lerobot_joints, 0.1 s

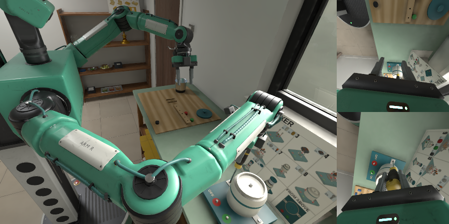R joints 93 56 -85 76 92 -98 -98, 663 -451 195, -1 4 -100, 87 50 0, 33. L joints 122 11 -114 77 140 -66 134, 619 -68 311, -5 -36 -93, 99 -15 1, 50. Torso joints 601. Base. Camera 275 -729 647, 30 76 -57, 94 -35 3
{"right_j1.pos": 92.9, "right_j2.pos": 55.6, "right_j3.pos": -84.6, "right_j4.pos": 76.5, "right_j5.pos": 91.9, "right_j6.pos": -97.9, "right_j7.pos": -98.5, "right_grip.pos": 30, "left_j1.pos": 122.1, "left_j2.pos": 11.1, "left_j3.pos": -114.0, "left_j4.pos": 77.3, "left_j5.pos": 139.5, "left_j6.pos": -66.4, "left_j7.pos": 134.4, "left_grip.pos": 46, "t1.pos": 600.8, "forward.pos": 0.0, "left.pos": 0.0, "turn_left.pos": 0.0}

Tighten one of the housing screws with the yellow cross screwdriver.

{"right_j1.pos": 92.4, "right_j2.pos": 56.0, "right_j3.pos": -84.8, "right_j4.pos": 77.1, "right_j5.pos": 91.7, "right_j6.pos": -96.4, "right_j7.pos": -72.8, "right_grip.pos": 0, "left_j1.pos": 121.9, "left_j2.pos": 11.1, "left_j3.pos": -114.1, "left_j4.pos": 77.3, "left_j5.pos": 139.4, "left_j6.pos": -66.2, "left_j7.pos": 134.4, "left_grip.pos": 46, "t1.pos": 603.1, "forward.pos": 0.1, "left.pos": 0.0, "turn_left.pos": 0.0}
